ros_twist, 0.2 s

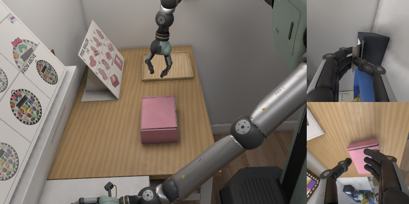R 591 -158 196, 17 16 -97, -97 21 -14, 30, tips 0 -25 145, 23 23 147, 0 23 147, -23 23 146. L 857 488 85, 98 18 -11, -11 -2 -99, 0, tips 0 -4 137, 23 -16 147, 0 -14 145, -23 -17 147. Base. Camera 573 989 890, 3 -80 -60, -100 0 -6

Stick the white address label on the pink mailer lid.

right_twist: {linear: {x: -0.001, y: 0.002, z: 0.001}, angular: {x: 0.00, y: 0.00, z: 0.00}}
right_gripper: {position: 0.030}
right_thumb: {thumb_x: 0.000, thumb_y: 0.000, thumb_z: 0.000}
right_index: {index_x: 0.000, index_y: 0.000, index_z: 0.000}
right_middle: {middle_x: 0.000, middle_y: 0.000, middle_z: 0.000}
right_ring: {ring_x: 0.000, ring_y: 0.000, ring_z: 0.000}
left_twist: {linear: {x: -0.063, y: -0.003, z: -0.007}, angular: {x: 0.00, y: 0.00, z: 0.00}}
left_gripper: {position: 0.000}
left_thumb: {thumb_x: 0.000, thumb_y: 0.000, thumb_z: 0.000}
left_index: {index_x: 0.000, index_y: 0.000, index_z: 0.000}
left_middle: {middle_x: 0.000, middle_y: 0.000, middle_z: 0.000}
left_ring: {ring_x: 0.000, ring_y: 0.000, ring_z: 0.000}
cmd_vel: {linear: {x: 0.000, y: 0.000}, angular: {z: 0.00}}
